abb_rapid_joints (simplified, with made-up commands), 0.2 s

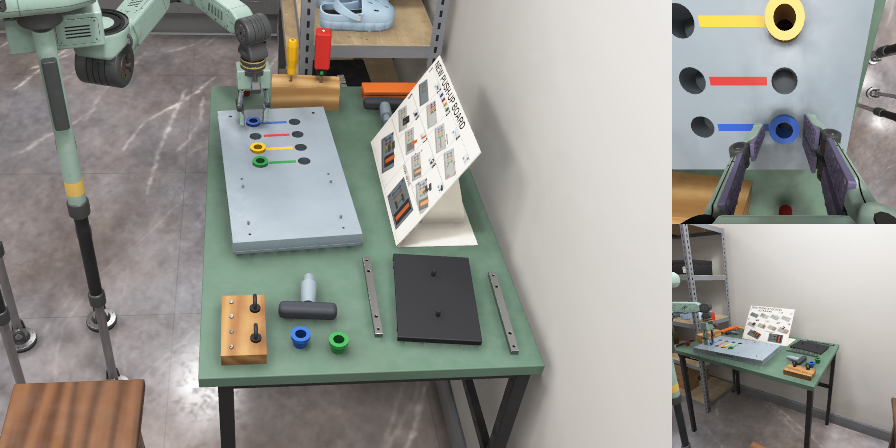R joints -59 100 83 131 78 89 28, 579 -47 65, 0 0 -100, -98 19 0, 48. Torso joints 606. Base. Camera 90 -1765 1197, 31 70 -64, 93 -35 6
MoveAbsJ [-59.1,99.7,82.7,131.2,78.0,89.1,28.1], v10, fine, tool0;
g_MoveTo 48.5;
Set_torso [605.7];
Set_base [0.0,0.0,0.0];

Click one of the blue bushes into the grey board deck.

MoveAbsJ [-59.2,99.2,81.8,131.1,77.8,90.1,28.1], v30, fine, tool0;
Set_torso [606.9];
